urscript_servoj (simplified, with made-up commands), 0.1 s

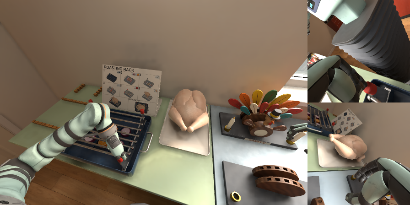R joints 16 75 4 104 126 -83 4, 443 -369 250, -5 19 -98, 77 64 9, 36, tips 12 15 104, 18 64 105, 3 64 105. L joints 18 53 -13 126 137 -121 -25, 286 219 143, 0 1 -100, 50 87 1, 0, tips 18 -36 68, 16 -33 102, 5 -37 63. Torso joints 256. Base. Head 16 37. Camera 130 19 628, 70 22 -68, 27 -96 -3
right: servoj([0.2827, 1.3028, 0.0671, 1.8101, 2.1994, -1.4507, 0.0659])
right: rq_move(142)
right: set_thumb([0.012, 0.015, 0.104])
right: set_index([0.018, 0.064, 0.105])
right: set_middle([0.003, 0.064, 0.105])
left: servoj([0.3069, 0.9273, -0.2356, 2.2062, 2.3944, -2.1184, -0.4407])
left: rq_move(255)
left: set_thumb([0.018, -0.036, 0.068])
left: set_index([0.016, -0.033, 0.102])
left: set_middle([0.005, -0.037, 0.063])
set_torso([0.256])
set_base([0.000, 0.000, 0.0000])
set_head([0.2754, 0.6430])

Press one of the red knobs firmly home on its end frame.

right: servoj([0.2804, 1.3049, 0.0719, 1.8079, 2.2048, -1.4526, 0.0631])
right: rq_move(144)
right: set_middle([0.003, 0.063, 0.105])
left: servoj([0.3177, 0.9417, -0.2312, 2.2098, 2.4098, -2.1102, -0.4403])
left: set_thumb([0.019, -0.038, 0.068])
left: set_index([0.013, -0.046, 0.106])
left: set_middle([0.005, -0.036, 0.063])
